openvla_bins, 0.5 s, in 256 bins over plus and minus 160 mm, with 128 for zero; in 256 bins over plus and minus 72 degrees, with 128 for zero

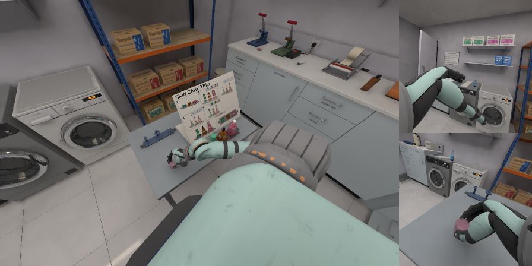R -130 150 645, -39 80 46, -66 -59 47, 23, tips 13 21 104, 20 56 105, 5 57 105. L -518 289 4, -9 -40 91, 91 35 24, 81, tips 13 10 103, 18 -89 104, 3 -89 105. Base. Head -49 51. Camera 657, 1 -63 -78

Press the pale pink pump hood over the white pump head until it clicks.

188 73 128 128 149 154 27 128 128 128 128 128 128 128 128 128 129 128 128 128 128 128 255 128 128 128 128 128 128 128 128 128 128 128 128 128 128
